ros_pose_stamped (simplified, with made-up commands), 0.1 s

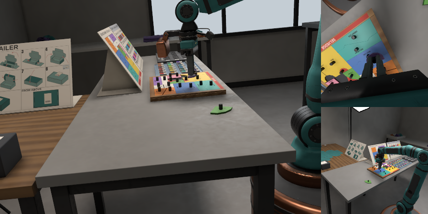R 519 41 90, 0 2 -100, 7 100 2, 11. Camera 378 1248 331, 21 -93 -30, -98 -19 -9
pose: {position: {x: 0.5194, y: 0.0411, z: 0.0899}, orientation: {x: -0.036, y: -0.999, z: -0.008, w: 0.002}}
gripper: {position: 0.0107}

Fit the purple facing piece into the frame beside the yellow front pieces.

pose: {position: {x: 0.5411, y: -0.0434, z: 0.0888}, orientation: {x: 0.003, y: -1.000, z: 0.002, w: 0.000}}
gripper: {position: 0.0000}
